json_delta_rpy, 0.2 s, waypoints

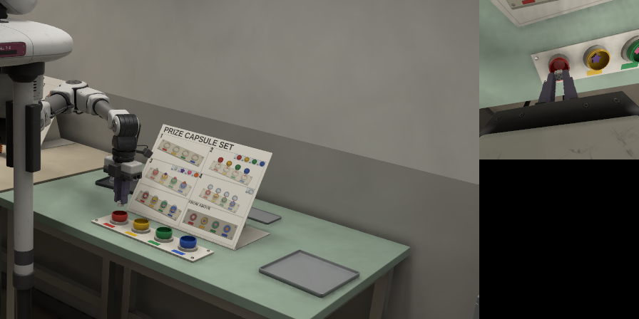R 430 -232 942, 0 1 -100, -13 -99 -1, 16. Base. Camera -1136 -1359 1610, 87 42 -26, 45 -88 10

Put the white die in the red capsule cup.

{"arm": {"position": {"x": -1.1, "y": 0.5, "z": -4.1}, "rotation": {"roll": -0.1, "pitch": 0.1, "yaw": 0.1}, "grip": 0.13}, "base": {"forward": 0.2, "left": -0.2, "turn_left": 0.0}}
